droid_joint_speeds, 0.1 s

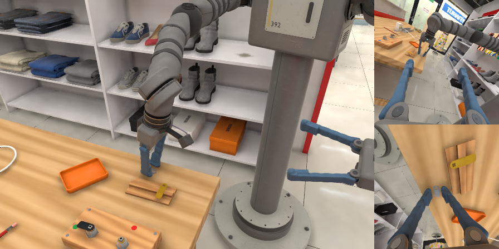R joints 84 0 -104 35 -122 98 -96, 699 -95 17, 5 -19 -98, 97 22 0, 26. L joints 29 57 -36 86 -51 73 -94, 543 234 145, 21 -98 -7, -92 -22 32, 124. Camera 1077 357 538, -64 -54 -55, -64 77 -1

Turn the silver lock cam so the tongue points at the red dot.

[-0.08, 0.24, 0.34, 0.03, 0.33, -0.12, -0.24, 0.79, 0.00, 0.00, 0.00, 0.00, 0.00, 0.00, 0.00, 0.00]
